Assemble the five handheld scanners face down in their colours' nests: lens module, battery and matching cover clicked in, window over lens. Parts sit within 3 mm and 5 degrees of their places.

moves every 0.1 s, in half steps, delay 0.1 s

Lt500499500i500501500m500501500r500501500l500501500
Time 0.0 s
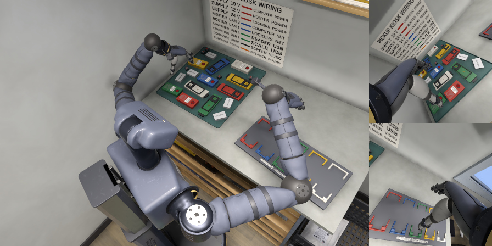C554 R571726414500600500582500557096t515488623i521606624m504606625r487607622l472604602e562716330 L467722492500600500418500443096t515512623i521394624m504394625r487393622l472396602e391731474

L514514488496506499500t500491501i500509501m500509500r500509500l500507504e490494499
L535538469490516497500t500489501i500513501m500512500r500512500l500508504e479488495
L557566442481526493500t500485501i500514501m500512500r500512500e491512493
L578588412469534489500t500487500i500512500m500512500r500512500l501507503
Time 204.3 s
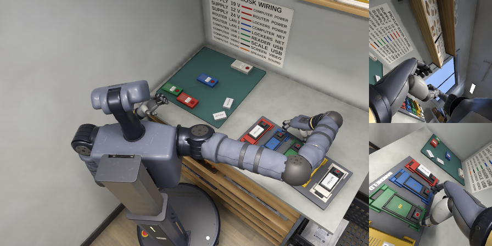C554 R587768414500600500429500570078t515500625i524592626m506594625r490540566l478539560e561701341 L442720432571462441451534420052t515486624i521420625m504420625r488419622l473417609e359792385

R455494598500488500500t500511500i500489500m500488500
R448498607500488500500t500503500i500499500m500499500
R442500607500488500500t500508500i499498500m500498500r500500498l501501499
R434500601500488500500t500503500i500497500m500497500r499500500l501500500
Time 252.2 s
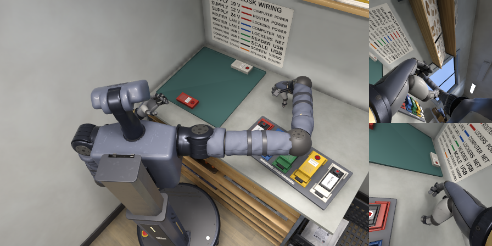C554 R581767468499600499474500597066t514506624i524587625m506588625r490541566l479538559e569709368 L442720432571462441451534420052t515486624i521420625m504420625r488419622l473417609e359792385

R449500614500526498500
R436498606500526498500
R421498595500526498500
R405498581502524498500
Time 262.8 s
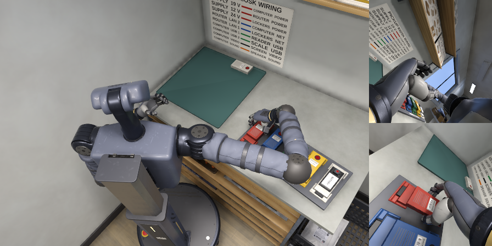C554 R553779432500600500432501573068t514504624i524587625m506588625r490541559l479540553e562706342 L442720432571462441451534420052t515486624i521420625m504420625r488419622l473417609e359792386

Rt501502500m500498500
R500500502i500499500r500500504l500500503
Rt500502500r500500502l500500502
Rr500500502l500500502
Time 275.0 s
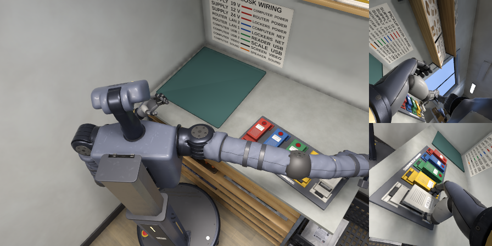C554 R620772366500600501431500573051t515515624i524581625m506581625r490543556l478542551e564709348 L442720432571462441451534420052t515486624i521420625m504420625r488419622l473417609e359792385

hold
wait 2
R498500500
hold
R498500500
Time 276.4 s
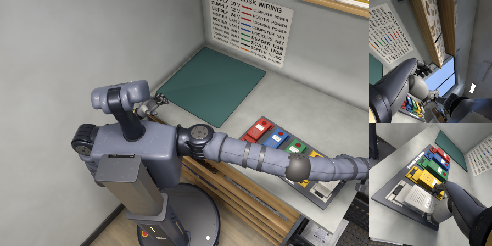C554 R619777365500600500431500573051t515515624i524581625m506581625r490543556l478542551e564710346 L442720432571462441451534420052t515486624i521420625m504420625r488419622l473417609e359792385

R500508500e499516504
R500510500t503546483i498474494e500518500
hold
hold
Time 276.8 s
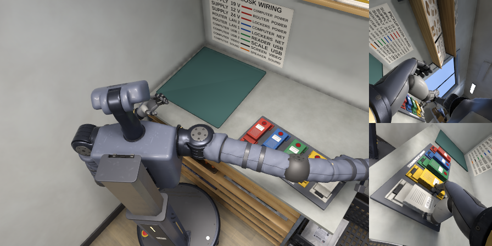C554 R619778365500600500431500573051t515514624i524581625m506581625r490543556l478542551e564713346 L442720432571462441451534420052t515486624i521420625m504420625r488419622l473417609e359792386

hold
hold
R500514498
R500522500
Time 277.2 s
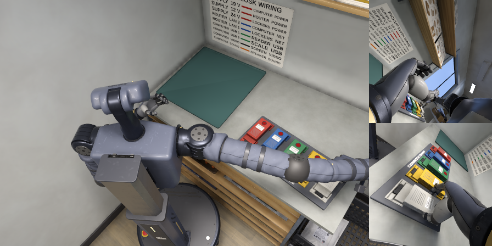C554 R619778365500600500431500573051t514514624i524580625m506581625r490543556l478542551e564713346 L442720432571462441451534420052t515486624i521420625m504420625r488419622l473417609e359792386

R500530498
R502536498e503526505
R504536499498498502500
R504536499
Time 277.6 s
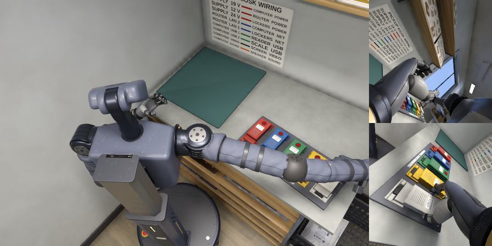C554 R618779366500600501432500573051t513512624i524578624m506579623r490543556l478542551e564715348 L440720432571462441451535420052t515486624i521420625m504420625r488419622l473417609e359791385

hold
R505532497t504538490i498483497m500485497
R505516497t501514499i499494500m500495500
R505500497t500499500i500501500m500501500
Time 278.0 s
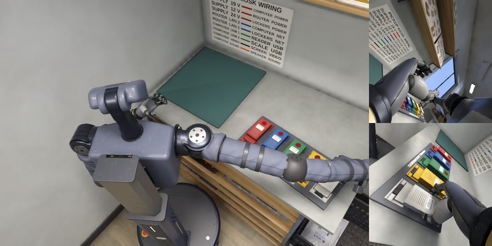C554 R618779366500600501431500573051t513512624i523578624m506579623r490543556l478542551e564716348 L441720432571462441451534420052t515486624i521420625m504420625r488419622l473417609e359791385

R505498497t500498500i500502500m500502500
R502498498t499497500i500502500m500502500
Rt499496499i500503500m500503500
R498498500t500493500i500508500m500508501r500500503l500499504
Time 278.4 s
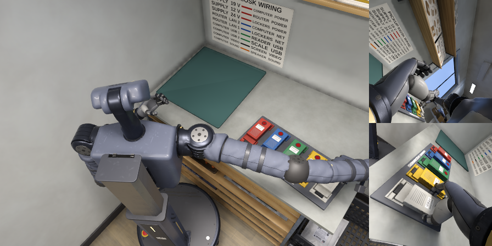C554 R619779365500600500431500572058t513509624i524582625m506582624r490543556l478542551e564714346 L442720432571462441451534420052t515486624i521420625m504420625r488419622l473417609e359792385

R500500498t501496500i500507500r500499504l500499503
R500500498t502499501i500502501m500503502r500498507l501498506
Rm500499501l500500503
Rt501502500r500500503l500500503
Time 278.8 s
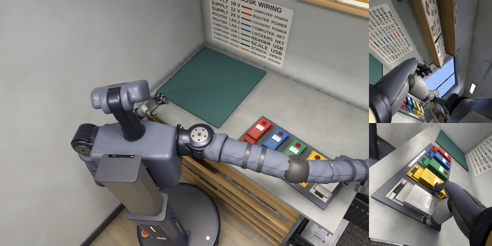C554 R619779365500600500431500572068t514505624i524588625m506589625r490541562l478540556e564714346 L442720432571462441451534420052t515486624i521420625m504420625r488419622l473417609e359791385

Rr500500502l500500502
Rt500501500r500500502
R500498502
R500488502r500500502l501500501
R498476502r500499501
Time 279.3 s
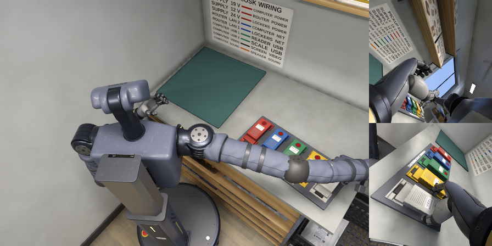C554 R619778365500600500431500572065t515506624i524586626m506587625r490541565l478540558e564714346 L442720432571462441451534420052t515486624i521420625m504420625r488419622l473417609e359791385

R491458505
R482440510l500499501
R465428521
R446420536e464450440
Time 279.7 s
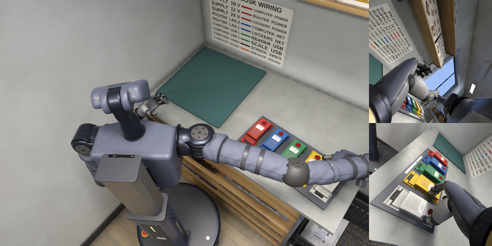C554 R615766368500600500431500572065t515507624i524586626m506587625r490540566l479539559e560707338 L442720432571462441451534420052t515486624i521420625m504420625r488419622l473417609e359791385

R428418550
R414422560
R408434563
R408450563
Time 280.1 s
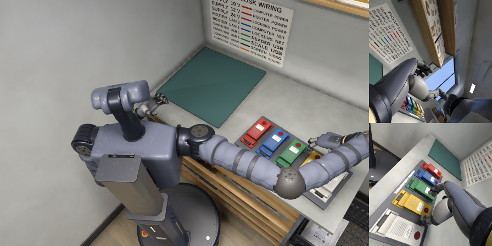C554 R600751379501600499431501572065t515507624i524586626m506587625r490540566l478539560e553699328 L442720432571462441451534420052t515486624i521420625m504420625r488419622l473417609e359792386

R419470555
R435486545
R457496530e489492490
R475500519
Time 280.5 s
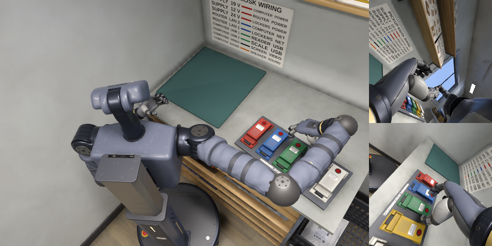C554 R584745390501600499431501572065t515507624i524586626m506587625r490540566l478539560e547696322 L442720432571462441451534420052t515486624i521420625m504420625r488419622l473417609e359792386

R489502508
hold
hold
hold
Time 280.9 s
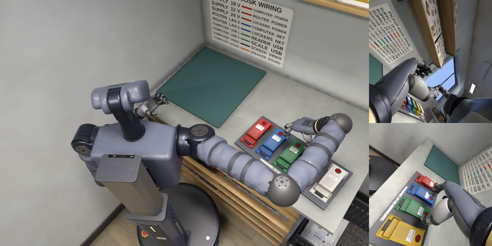C554 R582745391500600500431500572065t515507624i524586626m506587625r490540566l478539560e546695322 L442720432571462441451534420052t515486624i521420625m504420625r488419622l473417609e359792386

hold
hold
hold
hold
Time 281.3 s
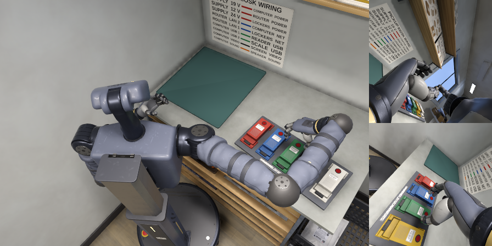C554 R582745391500600500431500572065t515507624i524586626m506587625r490540566l478539560e546695322 L442720432571462441451534420052t515486624i521420625m504420625r488419622l473417609e359792386

hold
hold
hold
hold
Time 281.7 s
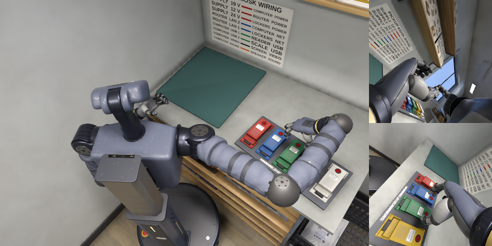C554 R582745391500600500431500572065t515507624i524586626m506587625r490540566l478539560e546695322 L442720432571462441451534420052t515486624i521420625m504420625r488419622l473417609e359792386

done
